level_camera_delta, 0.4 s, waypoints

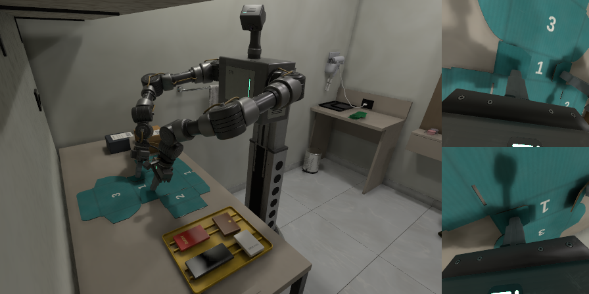R -376 610 956, -14 91 -40, 55 -26 -79, 0. L -272 596 840, -42 91 0, -54 -25 80, 0. Base. Camera 633, 1 43 90, 100 -2 0

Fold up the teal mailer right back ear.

R498506500500500500501 L582493552501499501501 B500500501
